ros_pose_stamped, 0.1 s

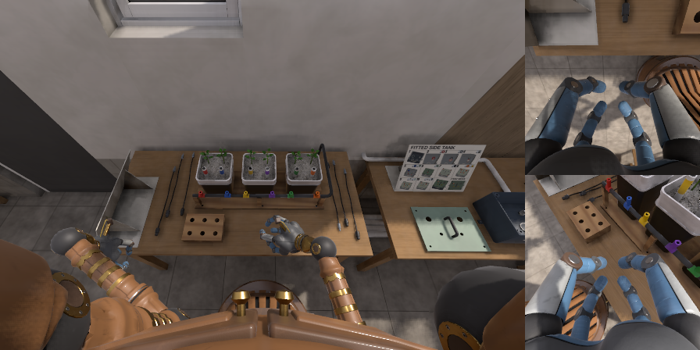R 402 -28 202, 43 61 -67, 30 -79 -53, 37, tips 0 -28 179, 28 0 179, 0 28 179, -28 0 179. L 301 585 169, 4 0 -100, 70 -72 3, 40, tips 0 30 179, 30 0 179, 0 -30 179, -30 0 179. Base. Head 0 57. Camera 102 -4 1116, 54 0 -84, 0 -100 0
right_pose: {position: {x: 0.4024, y: -0.0279, z: 0.2018}, orientation: {x: -0.910, y: -0.075, z: -0.262, w: 0.313}}
right_gripper: {position: 0.0366}
right_thumb: {thumb_x: 0.0000, thumb_y: -0.0280, thumb_z: 0.1787}
right_index: {index_x: 0.0278, index_y: 0.0001, index_z: 0.1786}
right_middle: {middle_x: -0.0004, middle_y: 0.0282, middle_z: 0.1786}
right_ring: {ring_x: -0.0281, ring_y: 0.0004, ring_z: 0.1787}
left_pose: {position: {x: 0.3010, y: 0.5852, z: 0.1685}, orientation: {x: 0.926, y: 0.377, z: 0.019, w: 0.007}}
left_gripper: {position: 0.0403}
left_thumb: {thumb_x: 0.0000, thumb_y: 0.0303, thumb_z: 0.1788}
left_index: {index_x: 0.0301, index_y: 0.0000, index_z: 0.1789}
left_middle: {middle_x: 0.0000, middle_y: -0.0296, middle_z: 0.1787}
left_ring: {ring_x: -0.0301, ring_y: 0.0001, ring_z: 0.1789}
base: {forward: 0.0000, left: 0.0000, turn_left: 0.000}
head: {pan: 0.000, tilt: 0.999}

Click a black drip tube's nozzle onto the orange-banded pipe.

right_pose: {position: {x: 0.4024, y: -0.0274, z: 0.2017}, orientation: {x: -0.910, y: -0.076, z: -0.262, w: 0.312}}
right_gripper: {position: 0.0367}
right_thumb: {thumb_x: 0.0000, thumb_y: -0.0284, thumb_z: 0.1782}
right_index: {index_x: 0.0287, index_y: 0.0001, index_z: 0.1786}
right_middle: {middle_x: -0.0003, middle_y: 0.0287, middle_z: 0.1784}
right_ring: {ring_x: -0.0287, ring_y: 0.0000, ring_z: 0.1783}
left_pose: {position: {x: 0.3010, y: 0.5859, z: 0.1680}, orientation: {x: 0.926, y: 0.377, z: 0.018, w: 0.008}}
left_gripper: {position: 0.0408}
left_thumb: {thumb_x: 0.0000, thumb_y: 0.0306, thumb_z: 0.1786}
left_index: {index_x: 0.0304, index_y: 0.0000, index_z: 0.1790}
left_middle: {middle_x: 0.0000, middle_y: -0.0297, middle_z: 0.1790}
left_ring: {ring_x: -0.0304, ring_y: 0.0000, ring_z: 0.1790}
base: {forward: 0.0017, left: -0.0291, turn_left: 0.002}
